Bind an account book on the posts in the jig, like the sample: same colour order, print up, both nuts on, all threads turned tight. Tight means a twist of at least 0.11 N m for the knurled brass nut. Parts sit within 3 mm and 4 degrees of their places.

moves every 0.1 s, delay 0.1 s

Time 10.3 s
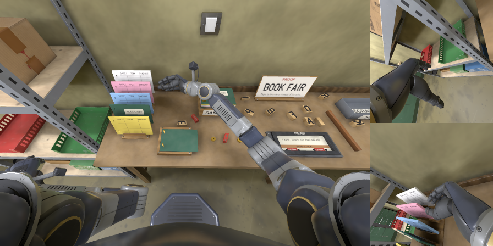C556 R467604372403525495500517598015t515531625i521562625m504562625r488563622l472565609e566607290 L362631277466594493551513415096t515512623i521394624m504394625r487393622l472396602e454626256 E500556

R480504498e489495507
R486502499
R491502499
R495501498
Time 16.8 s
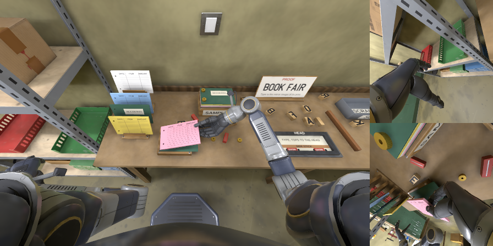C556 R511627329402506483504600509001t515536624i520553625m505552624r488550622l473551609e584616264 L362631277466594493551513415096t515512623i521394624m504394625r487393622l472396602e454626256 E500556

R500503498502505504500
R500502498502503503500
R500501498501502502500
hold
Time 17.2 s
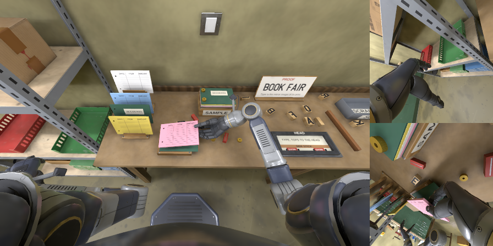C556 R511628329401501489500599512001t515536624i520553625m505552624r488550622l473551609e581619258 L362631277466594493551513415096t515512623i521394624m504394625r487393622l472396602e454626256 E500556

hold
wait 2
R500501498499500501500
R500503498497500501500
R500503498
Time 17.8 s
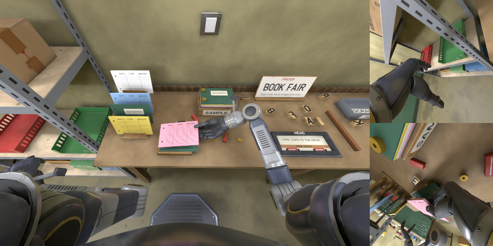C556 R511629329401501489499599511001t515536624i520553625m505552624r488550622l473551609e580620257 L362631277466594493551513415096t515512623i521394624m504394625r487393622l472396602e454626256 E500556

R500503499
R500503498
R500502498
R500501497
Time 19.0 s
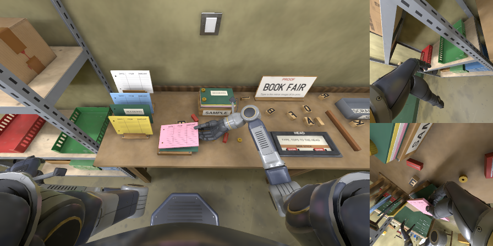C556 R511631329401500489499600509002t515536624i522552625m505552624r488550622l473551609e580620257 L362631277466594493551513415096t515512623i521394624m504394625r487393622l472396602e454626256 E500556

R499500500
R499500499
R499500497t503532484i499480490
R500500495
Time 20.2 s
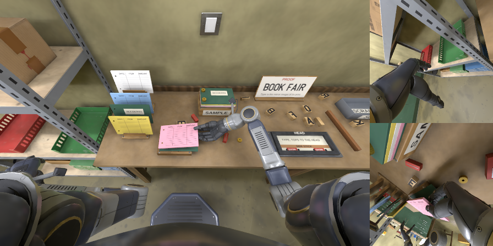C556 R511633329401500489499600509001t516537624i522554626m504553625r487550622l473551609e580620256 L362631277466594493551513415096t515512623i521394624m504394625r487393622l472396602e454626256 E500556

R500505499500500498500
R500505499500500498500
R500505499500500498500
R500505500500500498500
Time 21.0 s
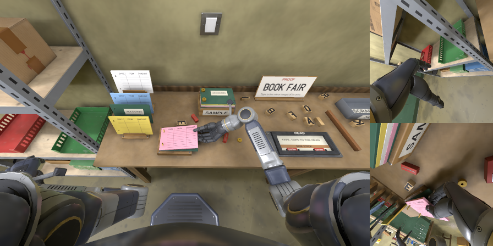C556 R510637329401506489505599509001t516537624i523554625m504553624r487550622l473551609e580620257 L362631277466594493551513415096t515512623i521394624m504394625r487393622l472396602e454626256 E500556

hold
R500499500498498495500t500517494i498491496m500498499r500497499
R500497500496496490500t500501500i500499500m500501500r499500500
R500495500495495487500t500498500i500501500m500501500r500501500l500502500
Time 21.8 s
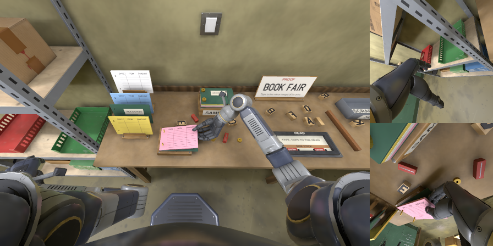C556 R510636329407529477530595501009t516533624i523557625m504556625r486556622l473555609e585612271 L362631277466594493551513415096t515512623i521394624m504394625r487393622l472396602e454626256 E500556

Rt500499500r501507499l499509500
R502500498i499501500l500505500
R504500498t499501500r501500500
R506501499r500499500
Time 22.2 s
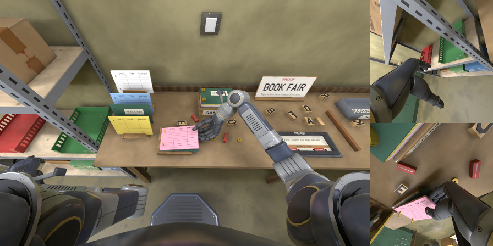C556 R511636329409533474534594500016t516531624i522562625m504562625r487564621l472564609e586609275 L362631277466594493551513415096t515512623i521394624m504394625r487393622l472396602e454626256 E500556

R507503499r500498500
R507504499m499500500
R507504499
R506504499
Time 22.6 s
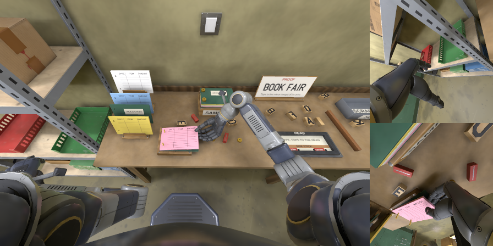C556 R514637329409533474534594500016t515532624i522562625m504562625r487563621l473564609e586610274 L362631277466594493551513415096t515512623i521394624m504394625r487393622l472396602e454626256 E500556

R506504499i499500500e504498498
R505504499m501500500
R505503499
R506501499
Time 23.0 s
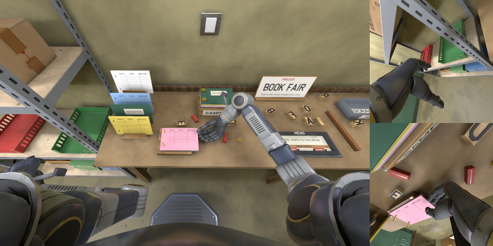C556 R516640329409533474534594500016t515532624i521563626m504562625r487562621l473564609e587610272 L362632277466594493551513415096t515512623i521394624m504394625r487393622l472396602e454626256 E500556

R507500499
R508497500
R509493499
R509482499
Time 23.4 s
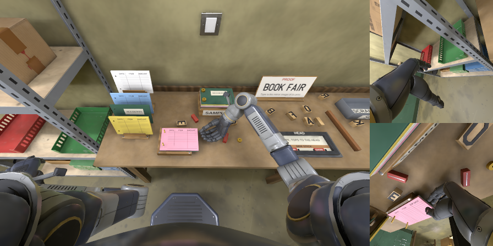C556 R519639329409533474534594500016t515532624i521562626m504562625r487562621l473564609e588610271 L362632277466594493551513415096t515512623i521394624m504394625r487393622l472396602e454626256 E500556

R507472501502500500500
R500471508507499501500
R491475516512498503500
R485481520515497504500e500493511
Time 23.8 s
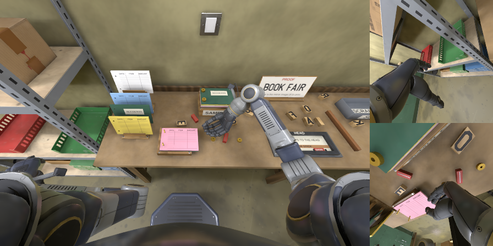C556 R521628332409534476533594507016t515532624i521562626m504562625r487562621l473565609e590607273 L362631277466594493551513415096t515512623i521394624m504394625r487393622l472396602e454626256 E500556

R483486523517497503500
R482487523518497503500
R482487523518497504500
R482487523518497504500
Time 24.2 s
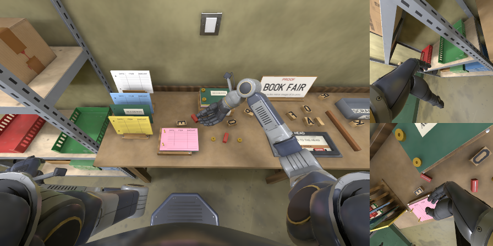C556 R513622342408535480527591532016t515532624i521562626m504562625r487562621l473565609e589605278 L362632277466594493551513415096t515512623i521394624m504394625r487393622l472396602e454626256 E500556

R482488523518497504500
R482487523518498504500
R482487523518498504500
R481486522518497504500
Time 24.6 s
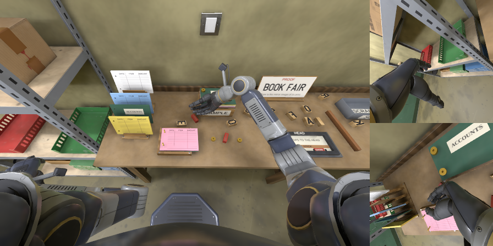C556 R505616353407534485520580557016t515532624i521562626m504562625r487562621l473565609e586605281 L362632277466594493551513415096t515512623i521394624m504394625r487393622l472396602e454626256 E500556

R480485523518497504500e493497510
R480485523517498504500e492496511
R479484522517498504500e490497511
R478483523518497504500
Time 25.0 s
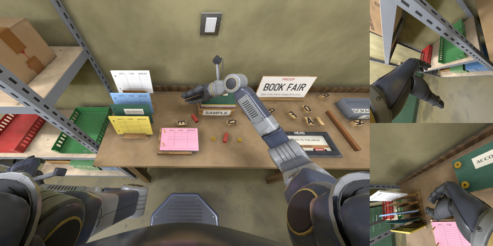C556 R496610364406532489512563577016t515532624i521562626m504562625r487562621l473565609e582604285 L362631277466594493551513415096t515512623i521394624m504394625r487393622l472396602e454626256 E500556

R478483523518497504500
R478483522518498504500
R477483522518498504500
R477482523518497504500
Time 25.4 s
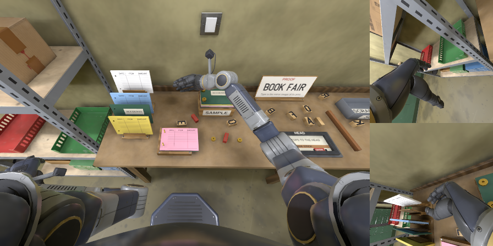C556 R486602374405529493505540592016t515532624i521562626m504562625r487562621l473565609e576602291 L362631277466594493551513415096t515512623i521394624m504394625r487393622l472396602e454626256 E500556

R476483522517497503500
R469490516513498503500
R463497510509499503500e476493512
R462504503
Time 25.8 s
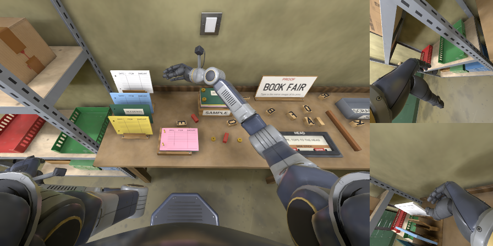C556 R473597383404526495499519598016t515532624i521562626m504562625r487562621l473565609e567600296 L362631276466594493551513415096t515512623i521394624m504394625r487393622l472396602e454626256 E500556

R466507499
R472507497
R479505498
R486504498
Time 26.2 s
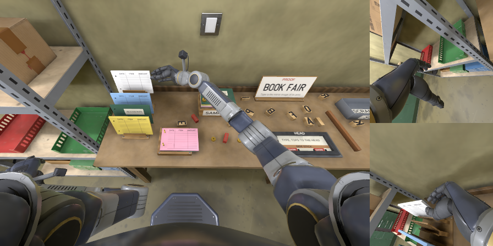C556 R460599384403525495499516599016t515532624i521562626m504562625r487562621l473565609e558598300 L362632277466594493551513415096t515512623i521394624m504394625r487393622l472396602e455626256 E500556

R491502498
R495501498
R497500499
hold
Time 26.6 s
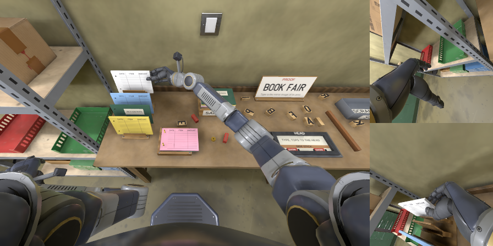C556 R455601383403525495500517599016t515532624i521562626m504562625r487562621l473565609e555598300 L362632277466594493551513415096t515512623i521394624m504394625r487393622l472396602e454626256 E500556

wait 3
Rt500504500i500495500m500496500r500496500l500496500
Rt500505500i500494500m500495500l500495500
Rt500505500i500494500m500495500r500495500l500495500
Rt500505500i500494500m500495500r500495500l500495500
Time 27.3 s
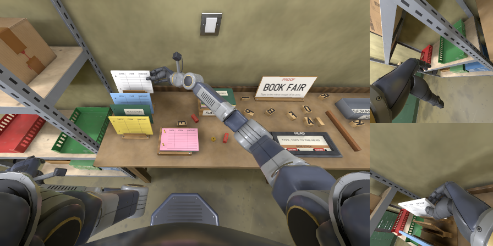C556 R454601383403525495500517599012t515533624i521560626m504561625r487561621l472563609e554598300 L362632277466594493551513415096t515512623i521394624m504394625r487393622l472396602e454626256 E500556

Rt500500499i500494500m500495500r500495500l500495500
Rt500499500m500495500r500495500l500495500
Rt501507498i500495498m500499499r500493500l500494500
Rt502522493i499491496m500498498
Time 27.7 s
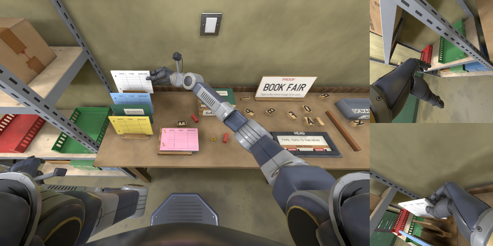C556 R454601384403525495500517599005t515534625i521554626m504554626r487554622l472555609e554598300 L362632277466594493551513415096t515512623i521394624m504394625r487393622l472396602e454626256 E500556

Rt504534485i499486493m500495497r501496498
Rt504536483i499483492m500492496r501493497
R501498498i499481491r502492496l500499500
R503489500t504533484r501493497
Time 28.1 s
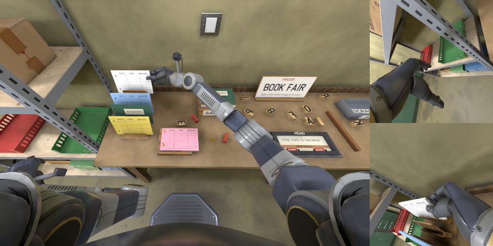C556 R454601383403525495500516599001t515538624i521554626m504554625r487553622l472551609e554598300 L362632277466594493551513415096t515512623i521394624m504394625r487393622l472396602e454626256 E500556

R506480502500500500500r502492496
R514472503
R523470503e516490505
R536476502r501496498e523495501
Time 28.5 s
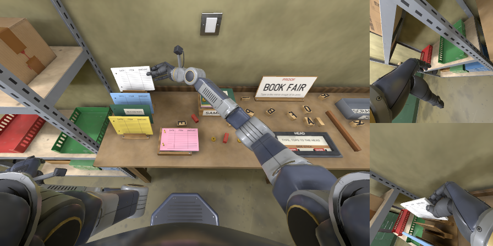C556 R457594384403526495499516599001t515538624i520554626m504553624r487551621l472550609e556595302 L362632276466594493551513415096t515512623i521394624m504394625r487393622l472396602e455626256 E500556

R546484501t502533483i499478490e527501494
R551488500e527504491
R551489500e525504490
R551491498499500501500e524503489
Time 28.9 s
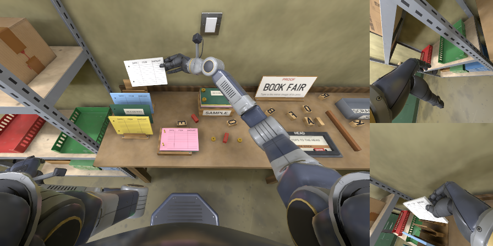C556 R475586386403526496500516599001t516538624i522555626m504553624r488550621l472550609e568594300 L362631276466594493551513415096t515512623i521394624m504394625r487393622l472396602e454626255 E500556

R550493495497500501500
R544499487492500500500
R536506479486500500500
R523512475483501500500
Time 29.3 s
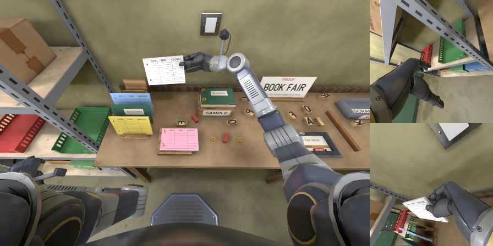C556 R496584384403525495500522597001t516538624i522555626m504553624r488551621l472550609e578596295 L362632276466594493551513415096t515512623i521394624m504394625r487393622l472396602e454626256 E500556

R512516474483501500500
R505518473482500500500e511504490 L500500499
R504518473482500500500t501533484r500498499
R505517473483501500500
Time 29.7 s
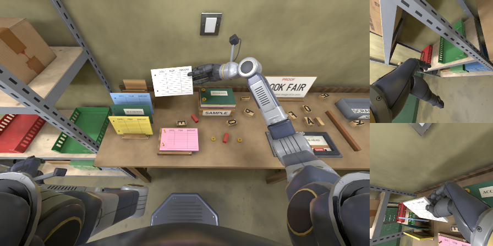C556 R503590374403524491502544590001t516538624i522555626m504553624r488551621l472550609e584599289 L362632277466594493551513415096t515512623i521394624m504394625r487393622l472396602e454626256 E500556

R505517473483501500500
R505517473482501500500
R504517473482500500500
R504518473482500499500
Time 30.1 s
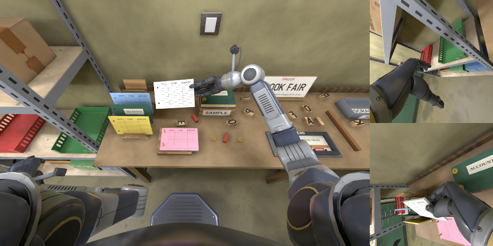C556 R506598361403520486504569573001t516538625i522554626m504553624r487551621l472550609e587602284 L362631277466594493551513415096t515512623i521394624m504394625r487393622l472396602e454626256 E500556

R505517473483501499500e505504490
R505517473483501500500e505505489
R505517473482500500500e503506489
R505518473482500500500t500534483i497480490r501496498e501507489
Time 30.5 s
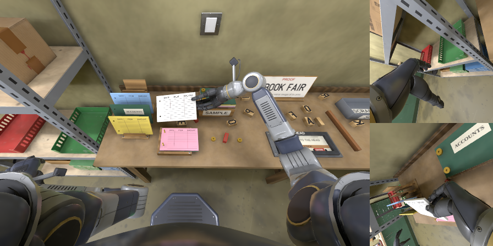C556 R508606349403517483506586551001t516537625i522554626m504553624r487551621l472550609e589605278 L362631277466594493551513415096t515512623i521394624m504394625r487393622l472396602e454626256 E500556

R505518473483501500500e500508487
R504518473483501500500e500508487
R504517473483500500500
R504519476485500500500
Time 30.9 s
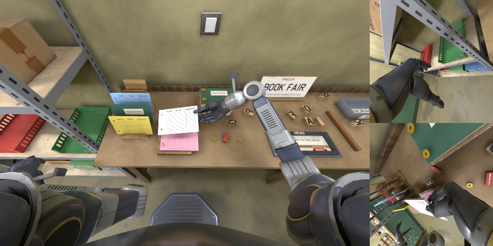C556 R510614338403512480506596527001t515537625i522554626m504553624r488551621l472550609e589609272 L362631277466594493551513415096t515512623i521394624m504394625r487393622l472396602e454626256 E500556

R504521482488500500500
R502518489493500500500
R501512496
R500508499
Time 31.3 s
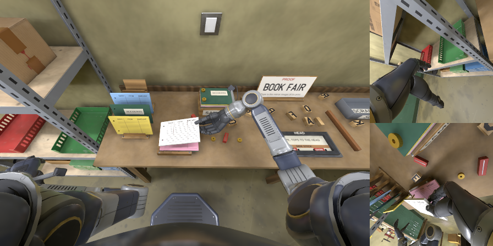C556 R511623330403508479507599509001t515537625i522554626m504553624r488552621l472550609e588612267 L362631277466594493551513415096t515512623i521394624m504394625r487393622l472396602e454626256 E500556

R500505499
R500502499
R500501499
hold
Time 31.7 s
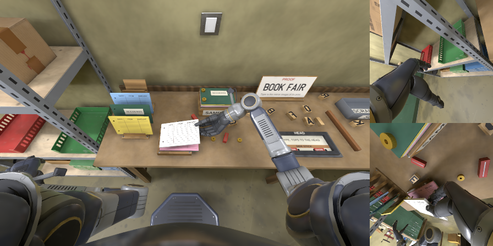C556 R512626330403509479507599509001t515537625i522554626m504553624r488552621l472550609e587613266 L362631277466594493551513415096t515512623i521394624m504394625r487393622l472396602e454626256 E500556

hold
hold
R500502499499500502500
R500504499498501503500
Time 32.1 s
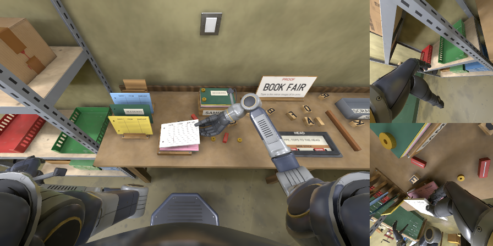C556 R511626330403508479507599509001t515537625i522554626m504553624r488552621l472550609e587613266 L362631277466594493551513415096t515512623i521394624m504394625r487393622l472396602e454626256 E500556

R499504499497501503500
R499503499498501503500
R500502499499500502500
hold
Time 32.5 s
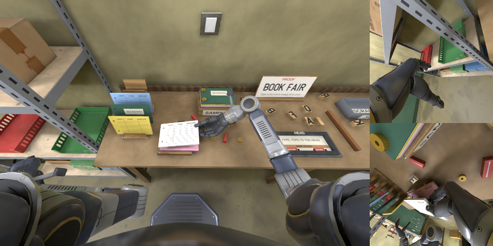C556 R511628330402503480502600505001t515537625i522554626m504553624r488552621l472550609e586614265 L362631277466594493551513415096t515512623i521394624m504394625r487393622l472396602e454626256 E500556

R500500499500500501500
hold
hold
hold
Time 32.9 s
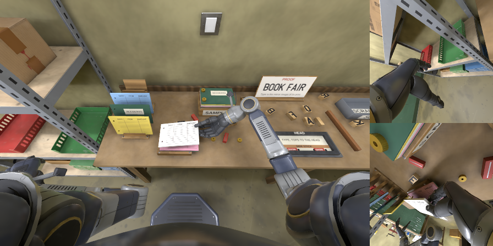C556 R511628330402503480502600505001t515537625i522554626m504553624r488552621l472550609e586615265 L362631277466594493551513415096t515512623i521394624m504394625r487393622l472396602e454626256 E500556

R500500499
R501501499
R501503498
R500504498
R500503498m501494497r500497499
R500502498
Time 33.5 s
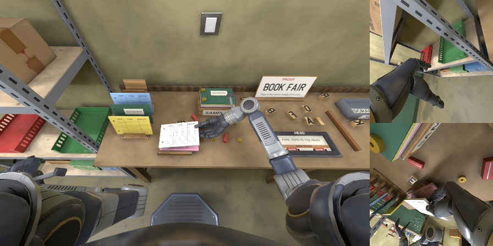C556 R511629330402503480502600505001t515537625i522554626m504553624r488552621l472550609e585615264 L362631277466594493551513415096t515512623i521394624m504394625r487393622l472396602e454626256 E500556

R500501497
R500500497m500494498r501495498
hold
R501500499
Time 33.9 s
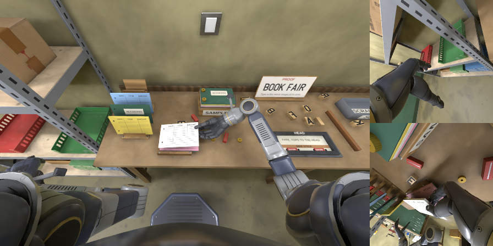C556 R511630329402503480502600505001t515537625i522554626m504553625r487552622l472550609e585615264 L362631277466594493551513415096t515512623i521394624m504394625r487393622l472396602e454626256 E500556

R501500501
R501500502
R500500502
R500500502
